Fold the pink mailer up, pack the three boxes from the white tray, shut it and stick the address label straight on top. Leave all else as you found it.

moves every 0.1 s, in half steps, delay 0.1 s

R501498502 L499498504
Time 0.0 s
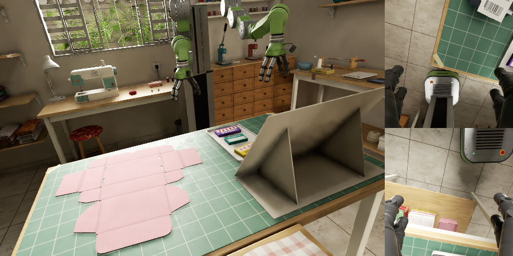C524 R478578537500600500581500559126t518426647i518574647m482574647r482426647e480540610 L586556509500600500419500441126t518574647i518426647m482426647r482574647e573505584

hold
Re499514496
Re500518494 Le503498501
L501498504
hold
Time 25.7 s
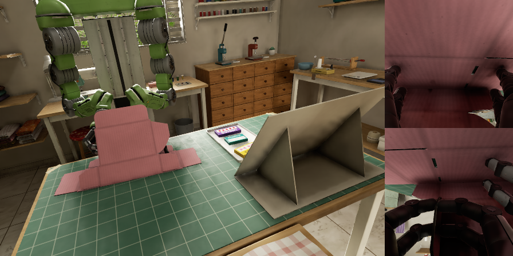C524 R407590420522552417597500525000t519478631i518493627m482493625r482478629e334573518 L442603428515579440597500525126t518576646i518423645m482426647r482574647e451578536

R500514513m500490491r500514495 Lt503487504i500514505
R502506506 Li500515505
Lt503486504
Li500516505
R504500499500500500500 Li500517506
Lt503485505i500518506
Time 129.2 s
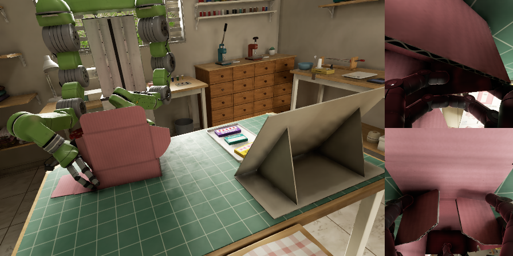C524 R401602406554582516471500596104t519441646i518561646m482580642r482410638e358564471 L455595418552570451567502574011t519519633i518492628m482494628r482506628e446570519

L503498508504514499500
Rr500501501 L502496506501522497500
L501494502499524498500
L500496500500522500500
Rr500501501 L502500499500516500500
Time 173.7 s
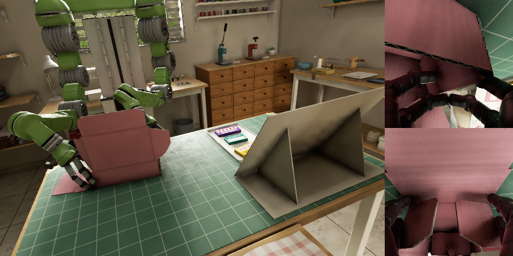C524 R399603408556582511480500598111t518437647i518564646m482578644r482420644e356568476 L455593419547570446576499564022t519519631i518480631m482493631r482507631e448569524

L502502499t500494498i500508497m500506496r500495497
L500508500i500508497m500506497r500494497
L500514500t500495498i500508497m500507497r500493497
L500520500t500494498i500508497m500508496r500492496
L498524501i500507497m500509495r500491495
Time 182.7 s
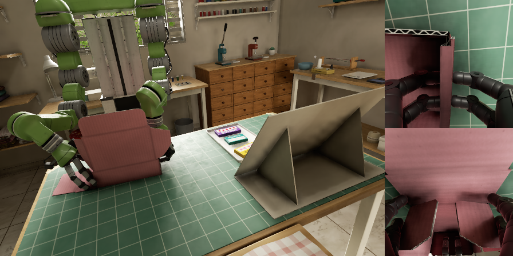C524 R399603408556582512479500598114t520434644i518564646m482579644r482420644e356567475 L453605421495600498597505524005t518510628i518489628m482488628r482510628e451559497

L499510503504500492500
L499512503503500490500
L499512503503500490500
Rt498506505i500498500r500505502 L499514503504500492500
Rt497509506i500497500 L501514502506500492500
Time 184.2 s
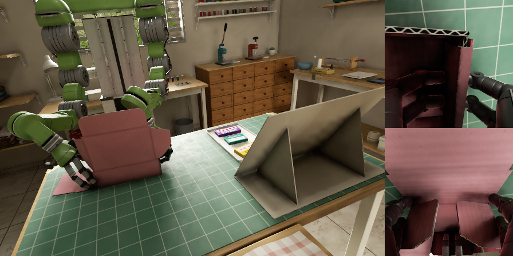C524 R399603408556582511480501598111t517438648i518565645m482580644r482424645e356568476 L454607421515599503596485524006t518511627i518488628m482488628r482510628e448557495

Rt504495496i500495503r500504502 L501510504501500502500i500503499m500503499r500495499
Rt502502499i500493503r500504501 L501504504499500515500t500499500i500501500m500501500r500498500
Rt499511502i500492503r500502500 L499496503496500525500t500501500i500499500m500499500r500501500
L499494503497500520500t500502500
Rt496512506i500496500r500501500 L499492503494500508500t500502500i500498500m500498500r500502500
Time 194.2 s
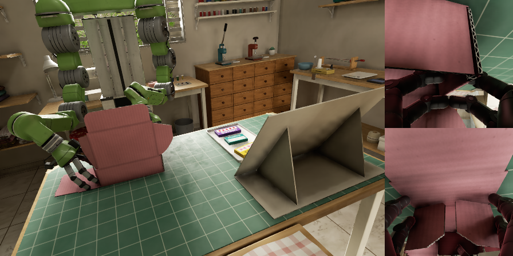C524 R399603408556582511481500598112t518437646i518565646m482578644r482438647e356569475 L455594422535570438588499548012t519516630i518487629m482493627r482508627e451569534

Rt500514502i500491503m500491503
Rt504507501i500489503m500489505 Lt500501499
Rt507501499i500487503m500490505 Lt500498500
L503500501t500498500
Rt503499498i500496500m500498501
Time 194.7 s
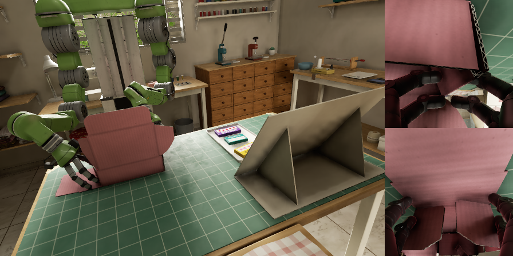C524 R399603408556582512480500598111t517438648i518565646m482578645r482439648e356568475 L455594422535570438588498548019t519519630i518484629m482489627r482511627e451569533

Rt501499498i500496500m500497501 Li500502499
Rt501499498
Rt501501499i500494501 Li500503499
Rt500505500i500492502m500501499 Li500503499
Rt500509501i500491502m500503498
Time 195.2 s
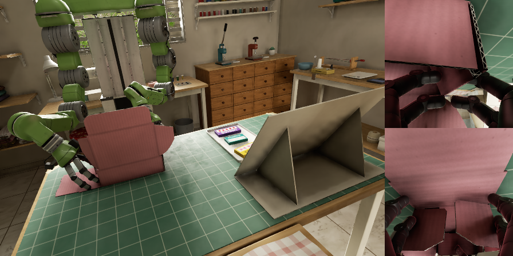C524 R399603408556582512479500598112t519436645i518564646m482578645r482439648e356568475 L455594422535570438588498548018t519517630i518483629m482489628r482511627e451569533

Rt500514502i500489503m500504498 Li500504499
Rt500517503i500490503m500503499
Rt500520504m500498502
Rt500520504m500495504 Li500504499
hold
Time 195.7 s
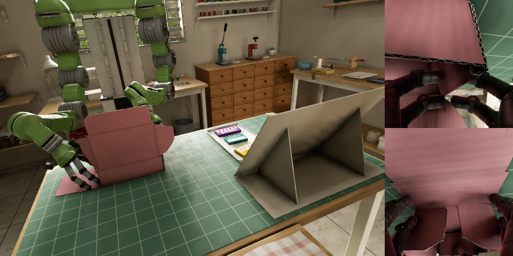C524 R399603407556582511480500598111t518438646i518566646m482584642r482440648e356568475 L455594422535570438588498548017t519517630i518484629m482489628r482511627e451569533

hold
Rt501497499i500494501
Rt501495497i500491501
Ri500490501
Rt502496497i500488502m500496502r500503501
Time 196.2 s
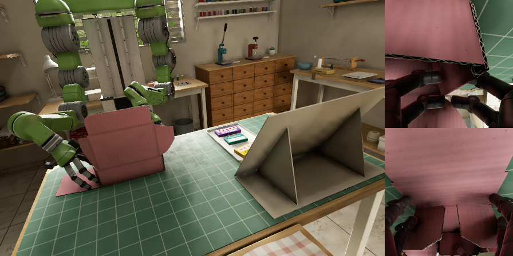C524 R399603408556582511480500598112t518437647i518565646m482583644r482440648e356569475 L455594422535570438588498548016t519517630i518485629m482489628r482511627e451569533

Rt502501498i500488503m500498501r500504501 Li500503498
Rt502505500i500490503r500505501
hold
Li500502498
Rt499504504i500497501 L498502507t500498500i500499501m500501503r500499503
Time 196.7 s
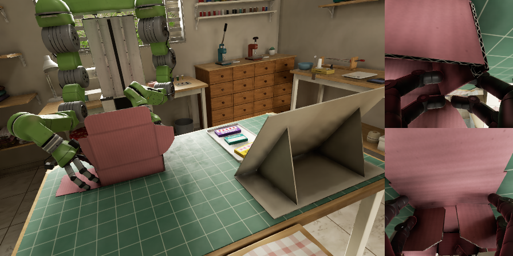C524 R399603408556582512480499598112t519436644i518564646m482582644r482440648e356568475 L455594422535570438588498548016t519517630i518485629m482489628r482511627e451569533

Rt497508505i500495501 L497502516500498500500
Rt496510506i500493502 L496504518i500498502m500502503r500498503
Rt497514504i500491502 L498506511500498500500m500504501r500497501
Rt500515502i500489503 Lm500505500r500496500
Rt503508501i500488503 L500506500i500501500m500501499r500499500
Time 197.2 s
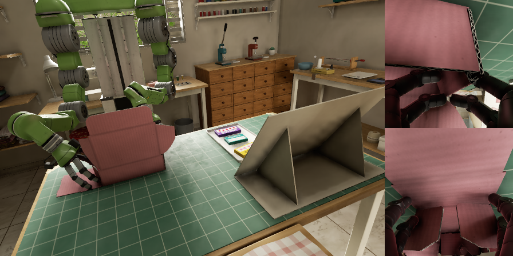C524 R399603408556582511480500598111t516438648i518565646m482583643r482442649e356569475 L455594425536570439587498549018t519517631i518483630m482490631r482510630e451569536

L500508500t499494498i500507497m500507496r500494496
L500510500t499491496i500512494m500512493r500489493
L500514500t500489494i500514492m500515490r500486491
L498518501i500510494m500516490
L498522501i500508496m500515491
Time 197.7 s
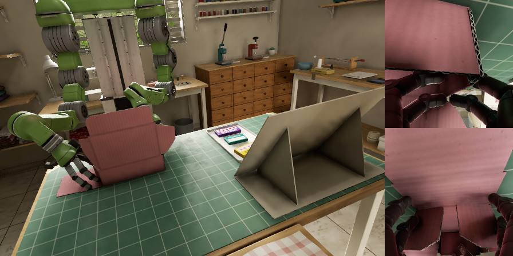C524 R399603408556582512479500598111t517438648i518565646m482583644r482443649e356568475 L455595425536570438587499549012t518515630i518487629m482490631r482509630e451569536

L498526501t500491495
L498528501i500510495
Rt502498497i500496500 L498532501
Rt503493495i500495500m500497501
Rt504490494i500493500 L499532503
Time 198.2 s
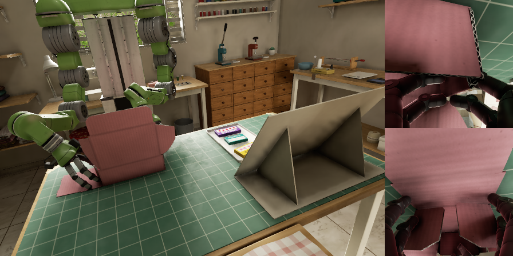C524 R399603408556582512479500598111t518437647i518564646m482582644r482442649e357568475 L455595425536569437587499549010t519515630i518488628m482490630r482509629e451569536

Rt503496496i500493501m500497501r500503500
Rt501505500i500492503
Rt498516504i500495503
R501506497t499507503i500497502m500499501r500501501
R502500499t500496499i500500499m500500501r500499500
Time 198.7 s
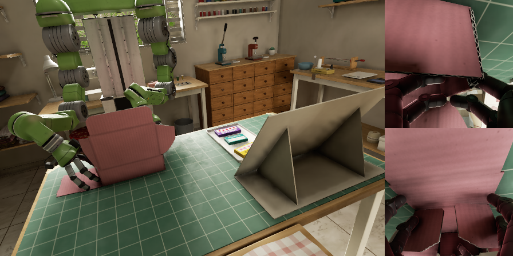C524 R399603408556582512479499598114t521433643i518563646m482581644r482443648e357568475 L455595425536569437587499549010t519515629i518488628m482490630r482509629e451569536

R503496501t501494498i500500499m500500499r500497500
R502492499t501493498i500502499m500501499r500497500
R502490499499498498500t501495499i500504499m500502498r500497500
R504494501500494500500t500496500i500504500m500504498r500497501
R507498502500492500500t499494501i500511500m500506496r500487499
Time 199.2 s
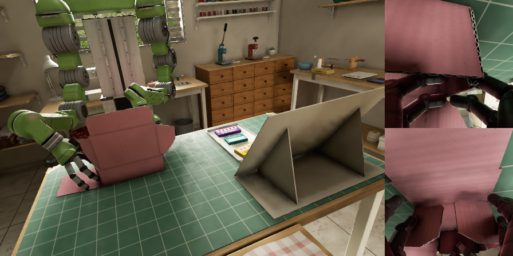C524 R399602409556582512480500598120t521428642i518564645m482582644r482440648e356568475 L455595425536569437587499549010t519515629i518488628m482490630r482509629e451569536

R509498501500490500500t498492500i500516497m500508493r500478494
R511498502500488500500t498488495i500518493m500512490r500472486
R512498504500488500500t499490495i500513493r500474484
R512500504500490500500m500505496r500481485
R510500503500494500500t500498499m500499500r500495495
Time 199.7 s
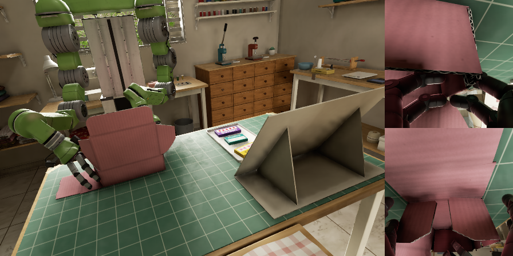C524 R401601410555582516471500596126t519414639i518585640m482595634r482410638e357567474 L454595424536569437587499549010t519514629i518488628m482490630r482510629e451569536

R509500501m500496502r500505503
R508502499m500495503r500507505
R506502500m500495503r500507505
Rm500496503r500508505
Rm500497502r500508505
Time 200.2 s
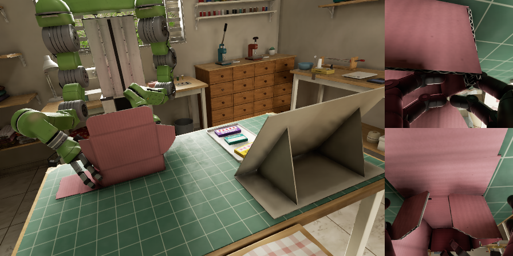C524 R402601410555582517469500595126t519412638i518588638m482592635r482406634e358567473 L454595424536569437587499549010t519514629i518488628m482490630r482510629e451569536

Rr500509505
Rr500510506
R504504499500496500500t499505504i500495504m500495504r500499499
R504506494500492500500m500490507r500498499
R506506494501490502500t500506504i500494504m500495504r500497499
R506506492t500505503i500493504m500497502r500499499
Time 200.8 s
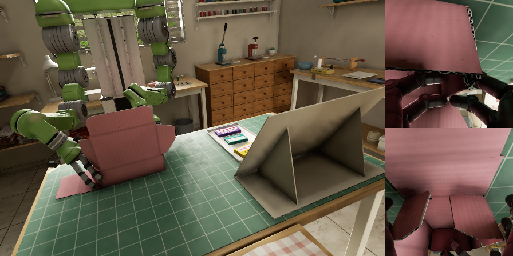C524 R403601410555582518468500595126t518415641i518585640m482585640r482406634e358567472 L454595424536569437587499549010t519514629i518488628m482490630r482510629e451569536

R504506492t500505502m500500499r500499499
R502506495500500500500t500501500i500495502m500493503r500502501
Rt500508502i500485505m500481507r500512507
Rt500517505i500470507m500466510r500525513
Rt500524506i500461506m500457508r500534514
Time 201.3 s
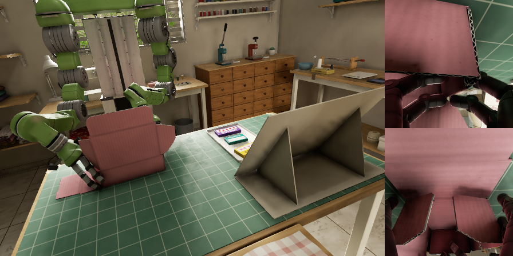C524 R403602409554582520465500594126t518421643i518578644m482582642r482405633e359566471 L455595424536569437587499549010t519514629i518488628m482490630r482510629e451569536

Rt500516504i500473504m500468506r500527511
Rt500485496i500521494m500510497r500505505
Rt501479494i500525492m500513496r500511508
Rt501479494i500527491m500513496r500514509 L499526503t500496498i500505498m500508496r500493497
R505504502t500494498i500509496m500508497r500516509 L499516504t500500501i500501500m500501500r500499500
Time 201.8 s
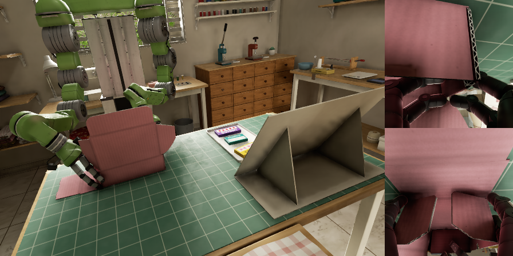C524 R403602409554582520466500594117t518432647i518565649m482572646r482412638e358566470 L454595424536569437587499549010t519514629i518488628m482490630r482510629e451569536

Rt500501501i500499501r500517509 L501506504504496501500t500501500i500499500m500499500r500501500
Rm500499500r500517508 L502496506503488501500t500501500i500498500m500498500
Rt500502501i500497501m500496502r500515506 L501490508500478500500t500501499i500497500m500497500r500502500
Rm500495502 L501492510497470499500t500501499i500497500m500497500r500503500
Rm500494503r500506502 L501496508497470499500t500501499m500497500
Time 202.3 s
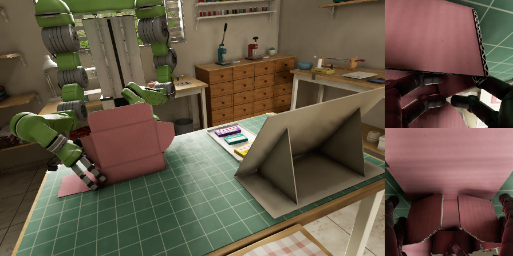C524 R403602408554582520466500594126t519421644i518579644m482583642r482426647e358566471 L455595426541571442583498556016t519518630i518486628m482488630r482511629e451569534

Rm500494503r500503501 L499496504500480500500t500500498
Rm500494503r500501500 Li500499500
Rm500494503r500499500 L501498502t500498498
Rm500493503r500498499 L501498504500498500500
Rr500497499 Lt500497498
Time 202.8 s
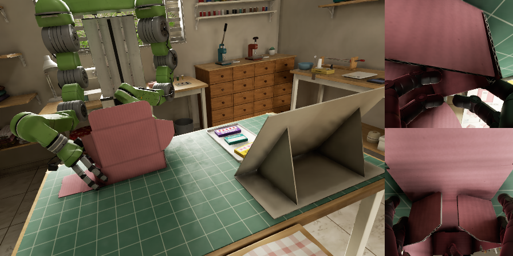C524 R403602409554582520465500594126t519422645i518578644m482581643r482428647e359566471 L455594427549570448574498567022t519521630i518483628m482486630r482513629e450569530

Rm500494503r500498499 Li500501500
Rr500498499 Lt500497498
Rr500498498
Rm500495502r500498499 Lt500496498i500502500
hold
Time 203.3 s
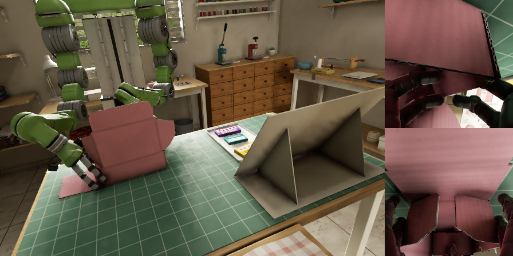C524 R404602409554582520465500594126t519422645i518578644m482578645r482424645e359566471 L456594427549570448573499568021t519520629i518483628m482486630r482513629e450569530

Rr500499500
Rm500497501
Rt500501501i500498502m500498501 Li500502499
Rt500500499i500494502
Lt500496498i500503499
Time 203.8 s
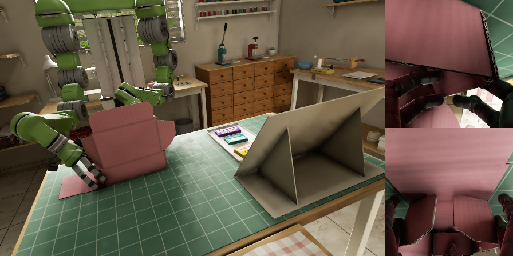C524 R404603408554582520465500594126t519422645i518578644m482576645r482421644e359566471 L456594427549570448573499568020t519519629i518483629m482486630r482513629e450569530

Ri500497500
Rt500502501i500497501
Rt500504501i500496500 Lt499496499
hold
hold
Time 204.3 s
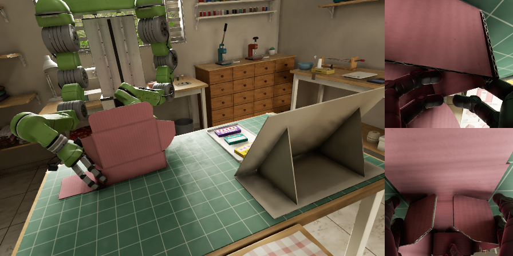C524 R404603408554582520465500594126t519423644i518572646m482576645r482420644e359566471 L456594427549570448573499568019t519519629i518484629m482486630r482513629e450569530

Lt500497498
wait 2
R501502502500498500500 L503502509500496500500i500503499
R501504504500494500500 L505504515500494500500
R503506503 L505504513
R503506501t500505502i500494501 L502502506t500498498
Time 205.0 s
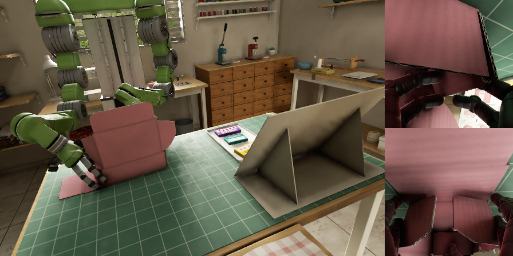C524 R404603409554582521464500593126t519426645i518568646m482576645r482420644e359566470 L456594428550570449572499569018t518518629i518484629m482485630r482513629e450569530

R501506502t500505501 L501502502
Ri500493501 Lt501499499
Rt500503500 L501500502i500501498m500501500
hold
Rt500502501i500494502
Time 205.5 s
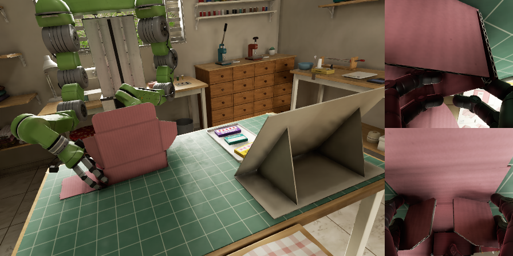C524 R404604409553582522463500593125t518427645i518568645m482576645r482420644e359566470 L456595429550570450572499570017t519518628i518485628m482485630r482513629e450569531

hold
Li500501500
hold
Lt500499499
L501500504t500499500
Li500501501
Lt500499500
L501500502t499500500
hold
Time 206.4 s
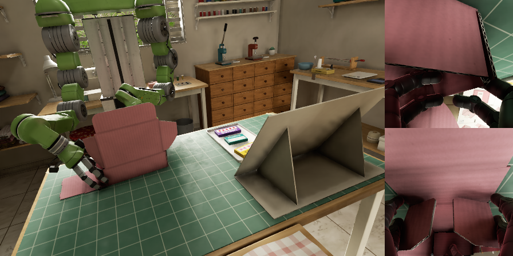C524 R404604409553582522463499593125t518427645i518568646m482576645r482420644e359566470 L456595429550570450572499570018t519518629i518484628m482485630r482513629e450569531

Lm500502500
R499504503497500499500
R499504504495500498500
R499504504493500498500 L501500502m500502499
R499504504490500497500
